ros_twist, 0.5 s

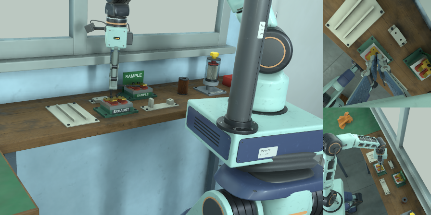R 420 262 94, 1 1 -100, 97 -23 1, 4. Camera -705 610 454, 85 -40 -35, -39 -92 8

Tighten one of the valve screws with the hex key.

twist: {linear: {x: 0.010, y: 0.004, z: 0.000}, angular: {x: -0.02, y: -0.01, z: 2.24}}
gripper: {position: 0.000}
